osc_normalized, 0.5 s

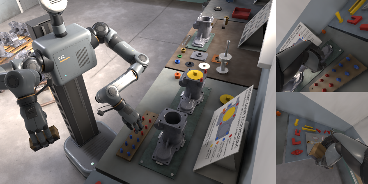R 519 -360 379, 0 -1 -100, 94 -34 0, 42, tips 16 14 124, 26 73 124, 6 73 124, -15 73 121. L 581 -9 147, 5 12 -99, -98 -21 -7, 15, tips 17 -32 123, 25 -65 124, 6 -63 124, -13 -40 66. Base. Camera 1148 -451 1040, -56 48 -67, 70 71 -7

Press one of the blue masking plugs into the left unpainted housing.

[0.000, 0.000, 0.000, 0.000, 0.000, 0.000, 0.44, 0.000, 0.000, 0.000, 0.000, 0.000, 0.000, 0.000, 0.000, 0.000, 0.000, 0.000, 0.000, -0.052, 0.120, -0.459, 0.048, -0.001, 0.139, 0.58, -0.006, 0.016, 0.007, -0.001, -0.003, 0.006, 0.000, -0.018, 0.005, 0.000, 0.000, 0.000, 0.000, 0.000, 0.000]
